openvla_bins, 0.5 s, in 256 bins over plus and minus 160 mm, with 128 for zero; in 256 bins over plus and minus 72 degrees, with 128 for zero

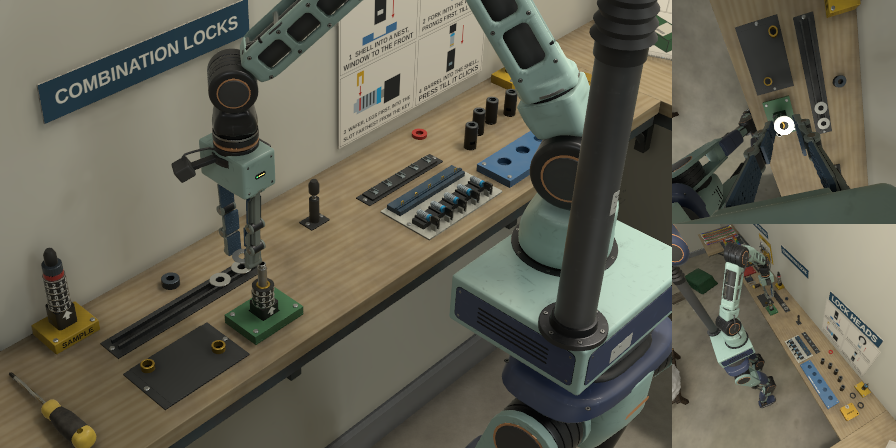R -138 34 1629, 0 80 61, -71 -43 56, 33. Base. Camera 1154, 0 -80 -60

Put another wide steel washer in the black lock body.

146 129 135 128 128 128 54 128 128 128
